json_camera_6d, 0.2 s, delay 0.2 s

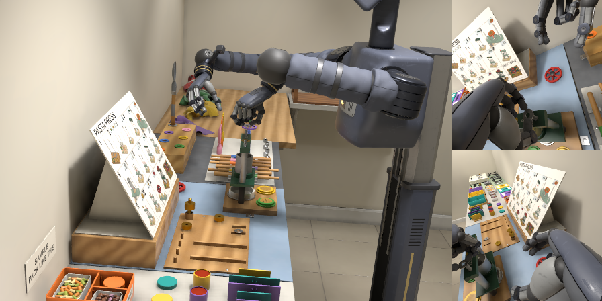R -50 -138 1903, 44 87 -21, -69 18 -70, 62, tips 14 8 124, 24 85 125, 6 85 125, -10 40 66, -22 39 60. L 67 -73 1826, -6 95 32, 94 -5 33, 7, tips 17 -31 107, 18 -62 108, 6 -44 64, -10 -42 57, -22 -41 52. Base. Camera 1521, 6 -95 -31
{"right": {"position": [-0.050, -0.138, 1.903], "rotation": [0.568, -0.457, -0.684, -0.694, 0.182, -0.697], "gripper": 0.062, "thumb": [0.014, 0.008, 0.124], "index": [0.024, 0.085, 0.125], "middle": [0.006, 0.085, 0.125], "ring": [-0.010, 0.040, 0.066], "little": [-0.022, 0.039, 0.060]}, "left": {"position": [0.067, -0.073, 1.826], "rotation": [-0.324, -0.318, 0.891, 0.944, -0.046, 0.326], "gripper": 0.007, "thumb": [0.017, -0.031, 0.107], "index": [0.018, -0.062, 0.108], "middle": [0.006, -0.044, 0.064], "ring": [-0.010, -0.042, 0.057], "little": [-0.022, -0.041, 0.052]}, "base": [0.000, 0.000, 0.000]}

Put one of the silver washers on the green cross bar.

{"right": {"position": [-0.050, -0.138, 1.903], "rotation": [0.568, -0.457, -0.685, -0.694, 0.183, -0.697], "gripper": 0.062, "thumb": [0.015, 0.007, 0.124], "index": [0.024, 0.085, 0.125], "middle": [0.006, 0.085, 0.125], "ring": [-0.010, 0.040, 0.066], "little": [-0.021, 0.040, 0.059]}, "left": {"position": [0.065, -0.062, 1.827], "rotation": [-0.324, -0.310, 0.894, 0.944, -0.049, 0.325], "gripper": 0.003, "thumb": [0.017, -0.033, 0.105], "index": [0.019, -0.059, 0.107], "middle": [0.006, -0.044, 0.067], "ring": [-0.010, -0.042, 0.060], "little": [-0.021, -0.040, 0.054]}, "base": [0.000, 0.000, 0.000]}
